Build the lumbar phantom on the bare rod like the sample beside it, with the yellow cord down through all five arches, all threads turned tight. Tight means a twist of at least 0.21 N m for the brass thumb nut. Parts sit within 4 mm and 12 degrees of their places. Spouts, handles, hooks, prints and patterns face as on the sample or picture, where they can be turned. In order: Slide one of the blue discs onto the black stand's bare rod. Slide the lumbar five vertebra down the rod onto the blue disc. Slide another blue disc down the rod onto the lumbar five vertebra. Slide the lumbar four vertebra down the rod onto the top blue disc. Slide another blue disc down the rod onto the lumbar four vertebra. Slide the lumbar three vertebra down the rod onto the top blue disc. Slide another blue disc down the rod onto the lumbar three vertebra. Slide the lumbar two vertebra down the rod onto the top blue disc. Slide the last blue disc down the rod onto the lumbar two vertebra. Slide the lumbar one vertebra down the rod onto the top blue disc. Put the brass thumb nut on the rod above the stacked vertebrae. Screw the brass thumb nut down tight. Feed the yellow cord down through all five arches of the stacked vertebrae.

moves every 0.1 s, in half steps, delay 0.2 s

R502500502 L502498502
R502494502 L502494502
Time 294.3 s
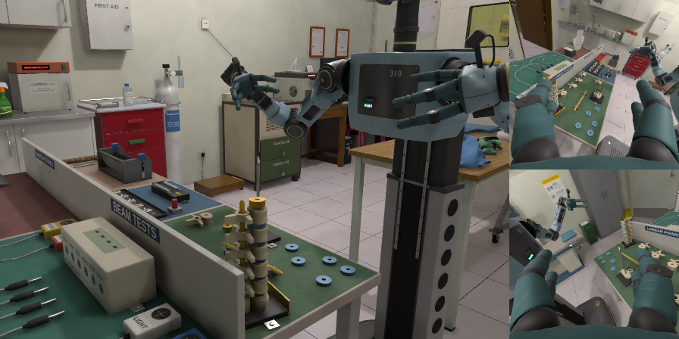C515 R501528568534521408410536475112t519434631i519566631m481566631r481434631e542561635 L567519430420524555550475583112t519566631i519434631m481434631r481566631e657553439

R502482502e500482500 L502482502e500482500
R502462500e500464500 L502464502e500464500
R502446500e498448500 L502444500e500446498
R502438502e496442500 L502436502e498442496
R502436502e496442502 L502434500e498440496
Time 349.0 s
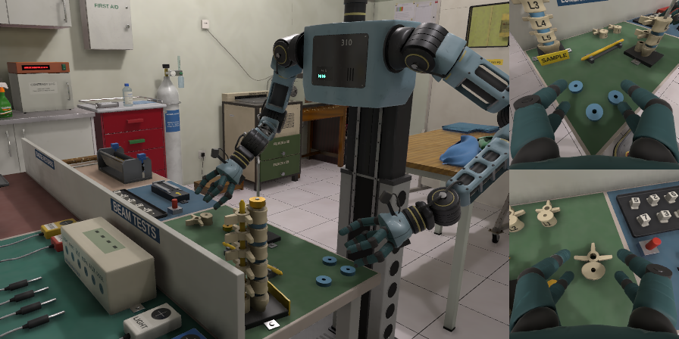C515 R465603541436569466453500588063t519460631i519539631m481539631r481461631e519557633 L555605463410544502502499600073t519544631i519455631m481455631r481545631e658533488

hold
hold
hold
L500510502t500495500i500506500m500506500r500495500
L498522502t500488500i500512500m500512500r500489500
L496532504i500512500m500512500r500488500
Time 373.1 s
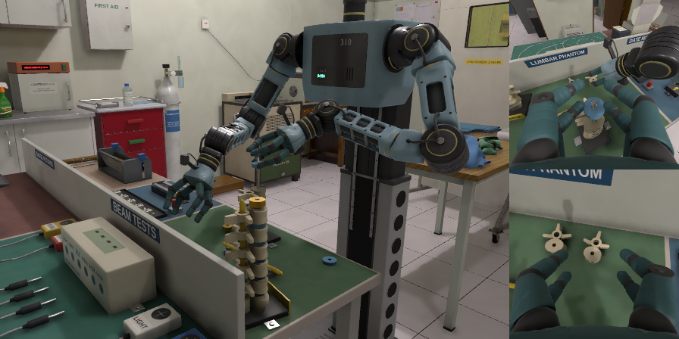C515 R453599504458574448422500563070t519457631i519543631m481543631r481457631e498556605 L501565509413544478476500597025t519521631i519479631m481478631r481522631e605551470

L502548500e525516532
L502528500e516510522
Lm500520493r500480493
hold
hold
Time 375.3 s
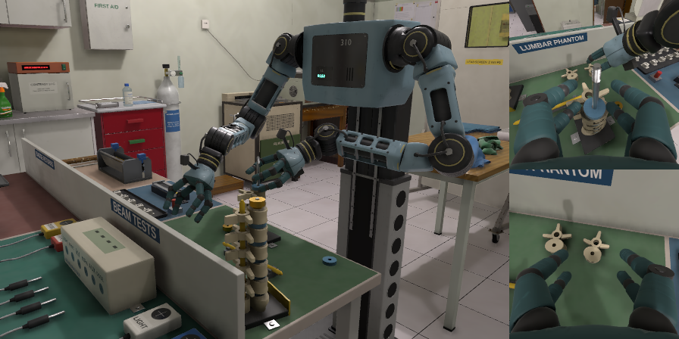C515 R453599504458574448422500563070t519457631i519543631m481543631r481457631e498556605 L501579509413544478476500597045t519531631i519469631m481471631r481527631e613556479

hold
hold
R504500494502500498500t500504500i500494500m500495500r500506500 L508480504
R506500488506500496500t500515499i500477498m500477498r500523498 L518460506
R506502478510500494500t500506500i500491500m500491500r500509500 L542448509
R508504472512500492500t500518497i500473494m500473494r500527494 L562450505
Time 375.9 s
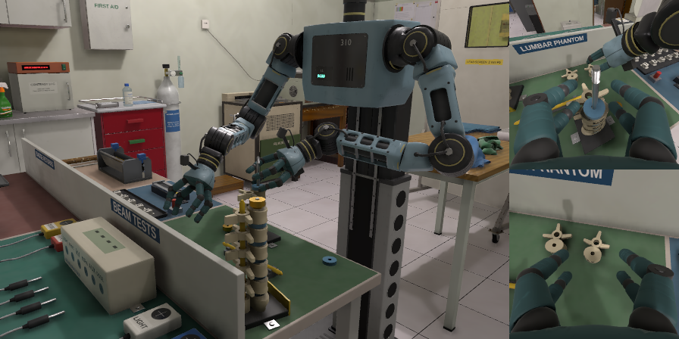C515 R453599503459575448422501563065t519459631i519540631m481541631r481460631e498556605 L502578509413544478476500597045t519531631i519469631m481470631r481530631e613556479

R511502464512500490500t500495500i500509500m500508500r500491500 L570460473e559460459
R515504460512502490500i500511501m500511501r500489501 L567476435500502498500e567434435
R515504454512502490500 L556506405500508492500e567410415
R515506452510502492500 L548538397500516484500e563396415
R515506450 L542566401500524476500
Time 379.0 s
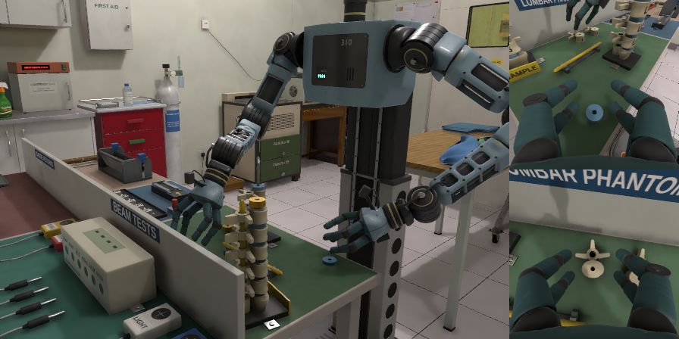C515 R461603477460579453424500565060t519462631i519538631m481538631r481462631e501551577 L546605475412544517519500598045t519531631i519469631m481470631r481530631e652532476

R494544492
R496548492
R496542494
R498532496
R496522498
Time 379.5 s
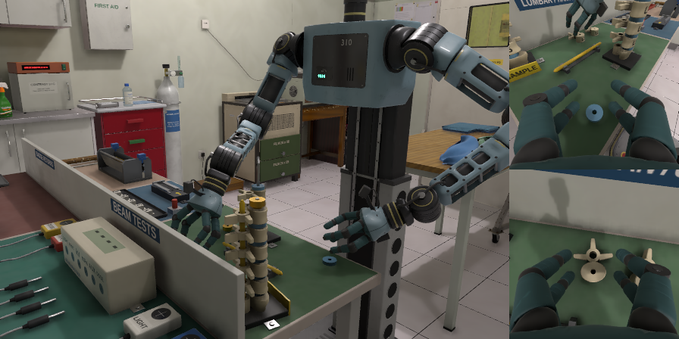C515 R460609475460579453424500565060t519462631i519538631m481538631r481462631e502550573 L546605475412544517519500598045t519531631i519469631m481470631r481530631e652532476

R498516500
R498510500
hold
hold
hold
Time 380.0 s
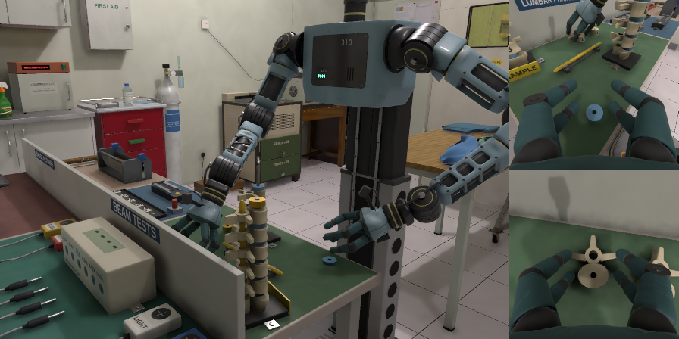C515 R459615474460579453424500565060t519462631i519538631m481538631r481462631e503549570 L546605475412544517519500598045t519531631i519469631m481470631r481530631e652532476

hold
Rm500485500r500514500
hold
Rm500484499r500515499
Rm500484498r500515499
Rm500482496r500516497
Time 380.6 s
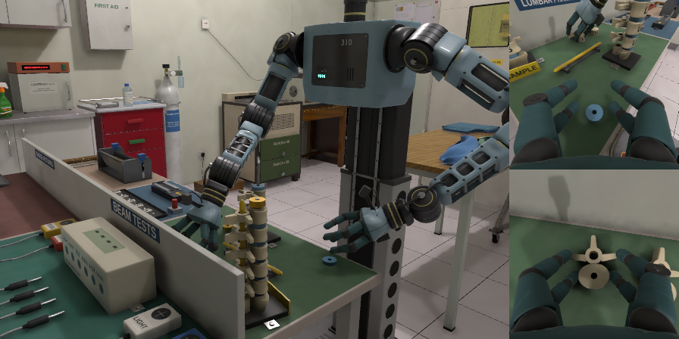C515 R459615474460579453424500565060t519462631i519538631m481529632r481471632e503549570 L546605475412544517519500598045t519531631i519469631m481470631r481530631e652532476

Rr500516497
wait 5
R500500502
hold
hold
hold
R502476502
R504452504502500498500
R514422512504502496500e486508526
R526406522508506492500e484506528
R537396535514508488500
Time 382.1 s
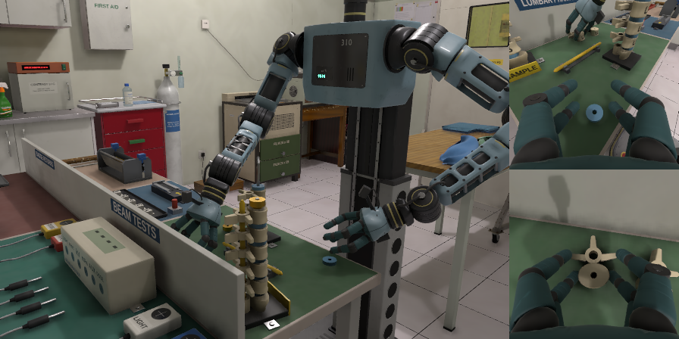C515 R459612474460579453424500565060t519462631i519538631m481528632r481471632e503549571 L546605475412544517519500598045t519531631i519469631m481470631r481530631e652532476

R547390541516510484500
R551388545516510486500
R555388547512512488500
R555390549506512496500
R555390549500512502500e500506514
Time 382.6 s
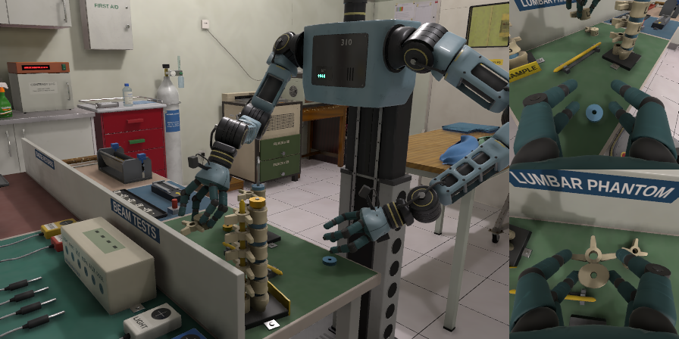C515 R467591480465586462427500569060t519462631i519538631m481528632r481471632e500551576 L546605475412544517519500598045t519531631i519469631m481470631r481530631e652532476

R555390551494510508500
R557392551488510514500
R557394553484510518500
R557400551484510520500
R559428551488508514500e506508512
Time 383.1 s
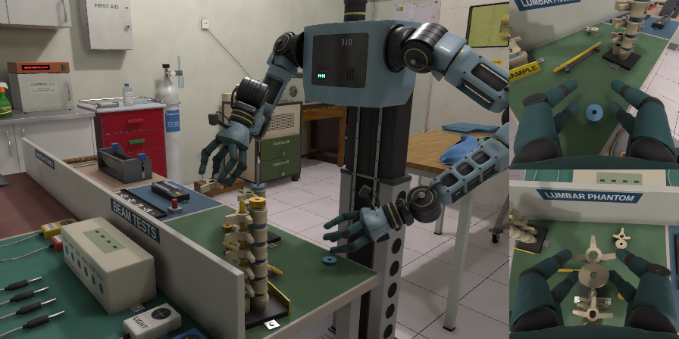C515 R479568490460585464433500574060t519462631i519538631m481528632r481471632e501553580 L546605475412544517519500598045t519531631i519469631m481470631r481530631e652532476

R559460549492506508500
R549486543496504504500
R537498535
R522500522
hold
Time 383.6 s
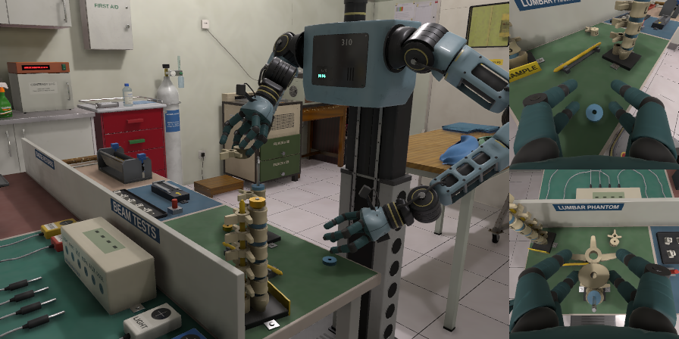C515 R491554500451577459437500577060t519462631i519538631m481528632r481471632e503555584 L546605475412544517519500598045t519531631i519469631m481470631r481530631e652532476

hold
hold
R516500514 L500506504
R532502527500502500500 L498514504
R541506535 L498522504
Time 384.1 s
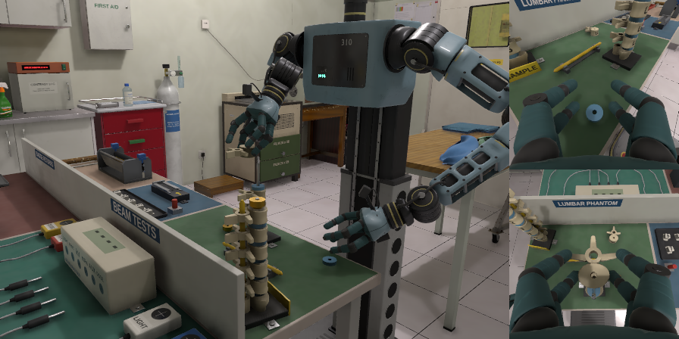C515 R493554502450577460437500578060t519462631i519538631m481528632r481471632e504556585 L546605475412544517519500598045t519531631i519469631m481470631r481530631e652532476

R539508533 L496524504
R526512524e504506516 L496524504
R512516514 L496526504
R502524506 L496524504
R500534502 L496522504
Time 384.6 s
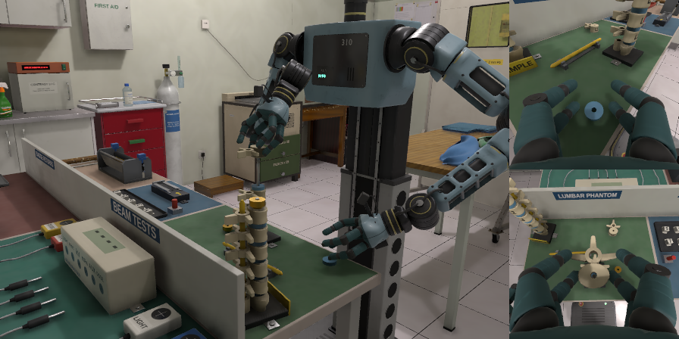C515 R500556508450577460438500578060t519462631i519538631m481528632r481471632e507558588 L545610475412543517519500598045t519531631i519469631m481470631r481530631e650535477

R500554502 L498516504
R502572504 L500512504
R502580504e503508542 L500510504
R502574504e501506536 L498508504
R500556504e500502526 L498508502
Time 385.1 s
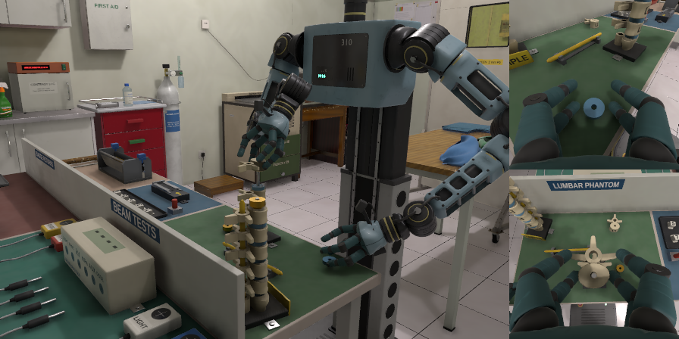C515 R500566508450577460438500578060t519462631i519538631m481528632r481471632e507560593 L545614476412543517519500598045t519531631i519469631m481470631r481530631e649538479

R500538504 L498508502
hold
hold
hold
hold
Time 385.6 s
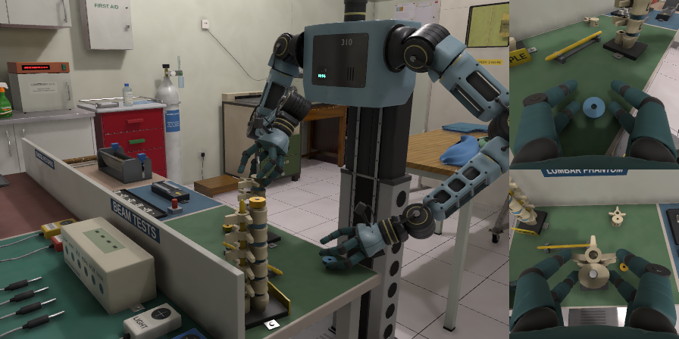C515 R500576508450577460438500578060t519462631i519538631m481528632r481471632e508560599 L544615476412543517519500598045t519531631i519469631m481470631r481530631e648540479

Rm500487497r500512498 Lt500495500i500506500m500505500r500495500
R500502502m500496499r500504499
Rt500499500i500501500m500501500r500499500 Lt500495500
Rt500496500i500504500m500503500r500497500 Lt500495500i500506500m500505500r500494500
Rt500494500i500506500m500505500r500495500 Lt500495500m500505500r500494500
Rt500496500i500504500m500516499r500486499 Lm500505500r500494500
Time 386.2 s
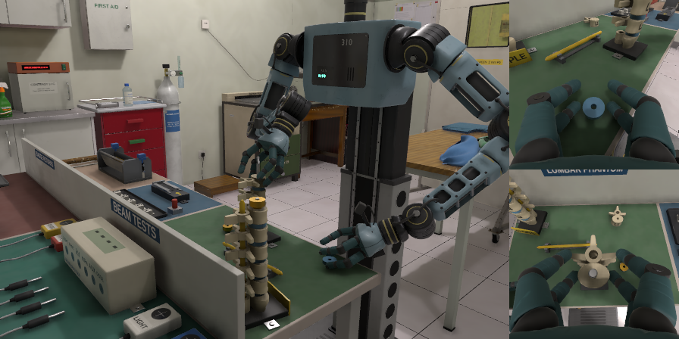C515 R501576508450577460438500578060t519462631i519538631m481529632r481470632e508560599 L544615476412543517519500598035t519525631i519475632m481472631r481527631e648540479

Rt500500501i500501500m500513499r500489499 Lm500505500
Rt500501500m500508499r500493499 Lm500505500
Lt500499500i500502499m500502499r500497499
Lt500495499i500507498m500507498r500492498
Rr500501500 Lt500499500i500501500m500506500r500498500
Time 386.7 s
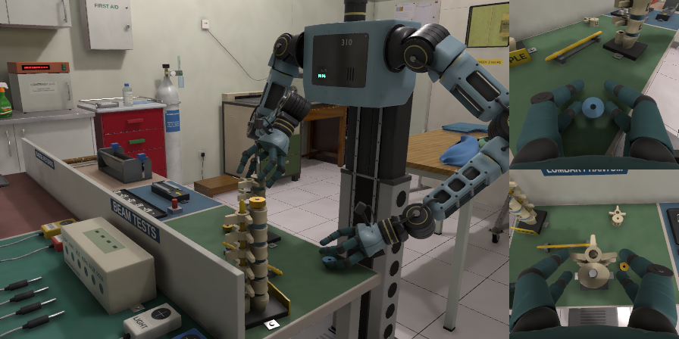C515 R501576508450577460438500578068t519458631i519542631m481542631r481458631e508560599 L544615476412543517519500598027t519521631i519479631m481474631r481523632e648540479

Lt500501500i500499500m500507500r500498500
Lm500507500
Lm500507499
Lm500507499r500497499
R500486502 L500490504m500508499
R500460502 L498464504500500498500
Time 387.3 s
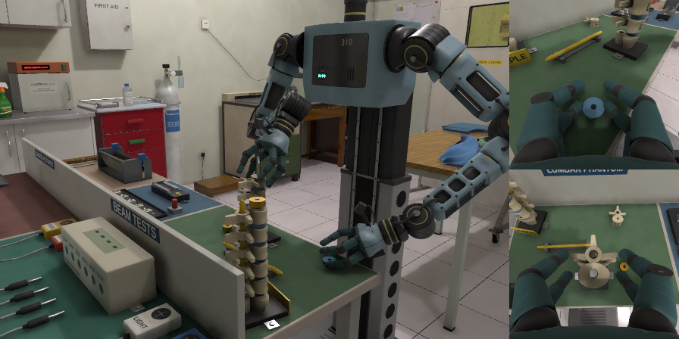C515 R501576508450577460438500578068t519458631i519542631m481542631r481459631e508560599 L544615476411543517519500598025t519521631i519480631m481476632r481522632e648540479

R500428502 L482436506500496494500m500508498r500496499
R500402502e491490450 L458412513500492490500
R488404500e485486450 L432402521498486484500m500507498r500494498
R466430495500498500500e477484464 L414396527498482480500m500507498r500493498
R438476489500496500500 L408398525498478478500
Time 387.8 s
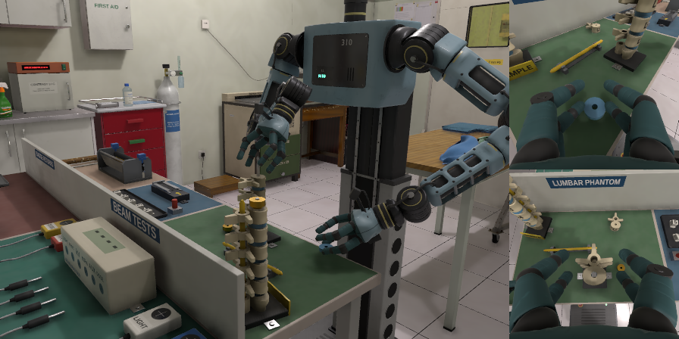C515 R501564508450577460437500578068t519458631i519542631m481542631r481459631e508560595 L540605477413547514516500599025t519521631i519480631m481479632r481524632e649534474

R412522483498494502500 L410400525498476480500r500492498e425482435
R396552478498492502500 L412400527498478484500r500491498e431516467
R390566478498490502500 L411398531498480492500m500507497e428542489
R390572482498488502500 L409398531498480500500r500490498e422556499
R392578486498488502500 L410398529498478510500e416562509
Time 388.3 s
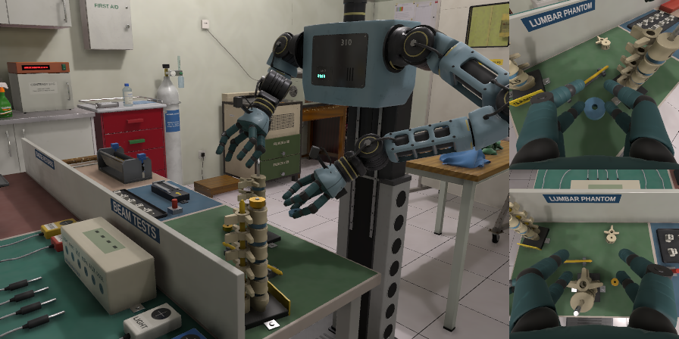C515 R485564504451577458435500576068t519458631i519542631m481542631r481459631e502557593 L521584481419559500499500600025t519521631i519480631m481479632r481523631e635527458

R396586496496488502500 L410398527498476516500
R400594508496488502500 L410396527496476522500m500509498r500490497
R410600523496486502500 L413406537496478524500r500490497
R417604533498484502500e483488552 L421422555498480522500e395564550
R431596537498486502500e483488546 L435448573498486516500r500490497
